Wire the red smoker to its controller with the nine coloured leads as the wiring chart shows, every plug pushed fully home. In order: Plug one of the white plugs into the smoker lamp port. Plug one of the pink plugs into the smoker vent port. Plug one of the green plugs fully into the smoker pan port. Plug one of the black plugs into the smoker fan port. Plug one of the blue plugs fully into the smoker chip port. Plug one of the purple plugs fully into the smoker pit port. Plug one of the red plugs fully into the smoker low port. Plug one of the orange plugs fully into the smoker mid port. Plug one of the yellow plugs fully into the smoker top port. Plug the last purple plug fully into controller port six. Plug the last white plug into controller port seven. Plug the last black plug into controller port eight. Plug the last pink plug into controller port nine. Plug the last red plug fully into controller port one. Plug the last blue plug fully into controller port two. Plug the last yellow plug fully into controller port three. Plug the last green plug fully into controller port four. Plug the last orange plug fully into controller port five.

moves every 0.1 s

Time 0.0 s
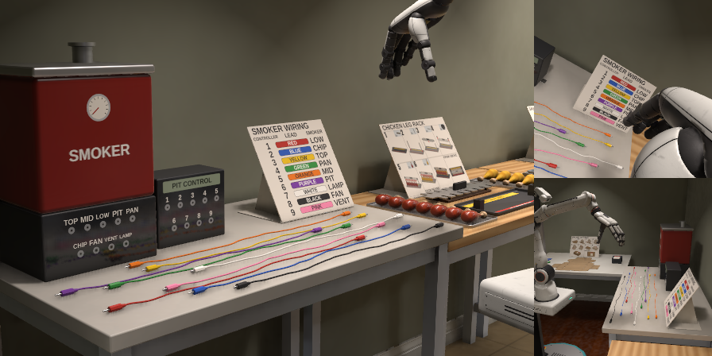C510 R586518713500600500447500585136t521485675i530648677m506649678r482650673l460647646e675490618

R501499500
Ri499500500m500498500
Ri497500500m500473498r500485502l500497502
R501500500i494500500m501437479r501441491l502469509
Ri493500499m502423446r502416458l509424494
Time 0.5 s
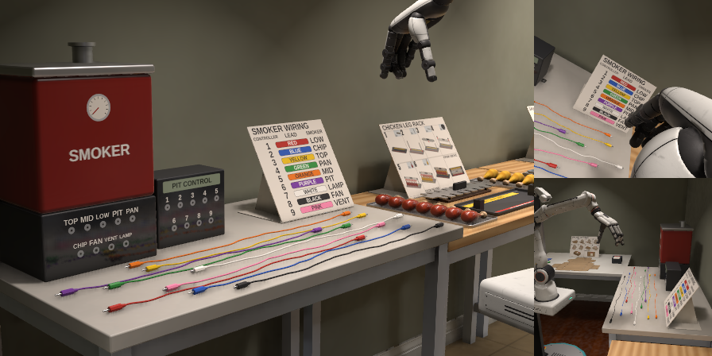C510 R586518713500600500447500585118t521485675i525648677m506600666r483607670l462626654e675490618

Rm503445439r503430424l510414454
Rm502477457r501468434l506446436
Rm501495484r501495466l501486452
Rm500499491l500501478
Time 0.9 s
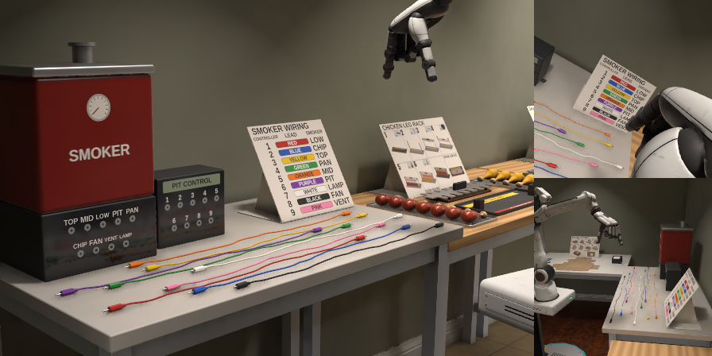C510 R586518713500600500448500585097t521484675i522643678m509562612r485557596l469555591e675490618

Ri500501500m500500493r501500498l501501491
R500502501t500506501i500496500m500500495r501500498
R499505503500499500500t500511501i500490500
R497512508501498499500t500513501i500488500
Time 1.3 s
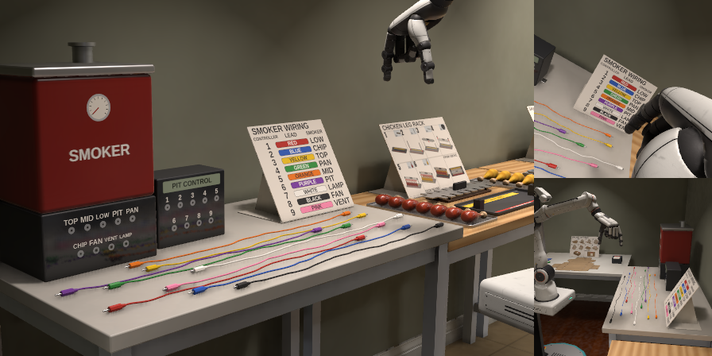C510 R586520714500600500447500585084t522493676i522635678m509562606r486557594l470555585e675490619

R494520513501498499500t500513500i500489499
R491529518502497498500t499512500i499488500
R489535522503496498500t499512500i499488500
R488540525503496498500t500513500i500487500
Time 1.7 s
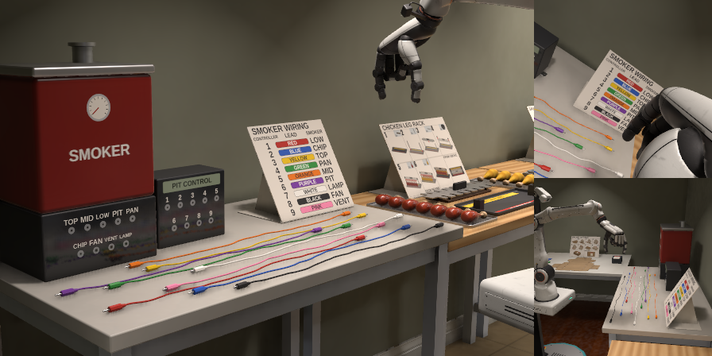C510 R581533723504600503442500582061t521508677i521620678m509562606r486557594l470555585e671489622

R487542526503496497500t500512500i500488494
R486543526503496497500t501510499i501488486
R487542526503496498500t501509494i502488480
R487542526504495498500t501510486i502490485
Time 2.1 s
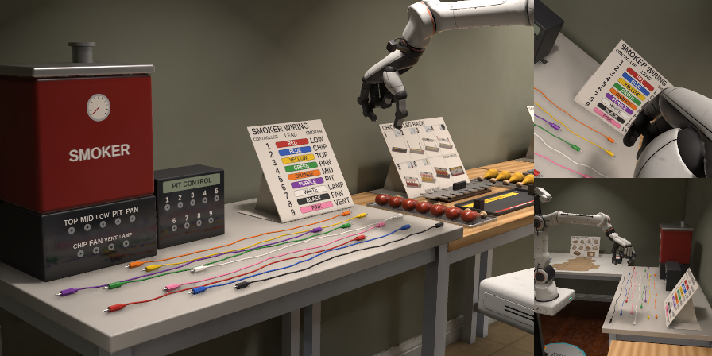C510 R575552735509599506437501578037t522523673i523602660m509562606r486557594l470555585e664489630

R487542527504495498500t501509484i502490493
R487542526504496498500t499504491i501490499
R487542526504496499500t500506491i501488500
R487542526504495499500t501510494i500495500
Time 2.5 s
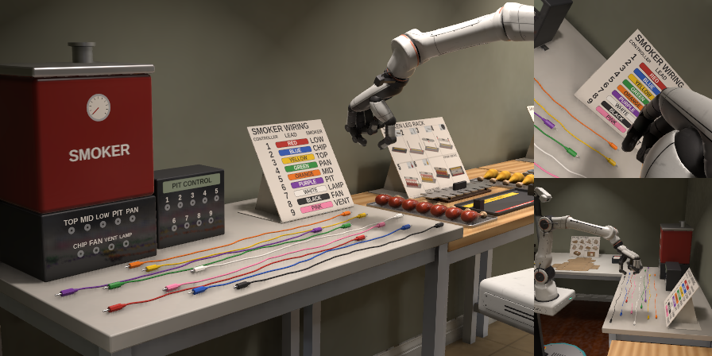C510 R569570747513599511432500573022t522532658i525589657m509561605r486557594l470555585e655491640

R488542526504495498500t502510495i500495500
R488541525504496498500t502508498
R488539524504496498500t501507500
R489535522504496499500t500498500i500498499
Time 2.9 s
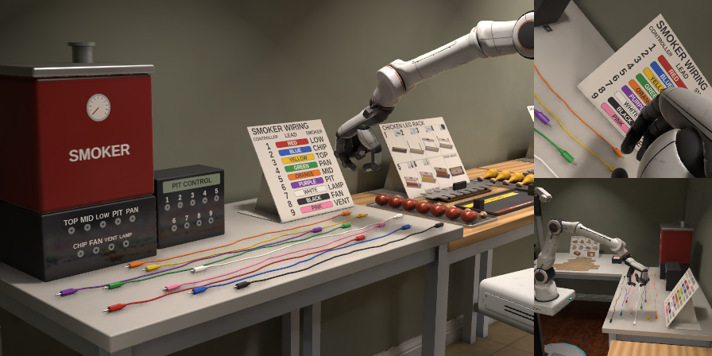C510 R564588758517597516427501568010t524543655i525587657m509561605r486557594l470555585e646495652

R491528518503496499500t500500499i501496498m500500498r500500498l500501499
R494520513t500501500i500499499m500501500r499500500l501500500
R497511508502499500500t500506500r500500501
R499506504t500502500i499500500r500500501
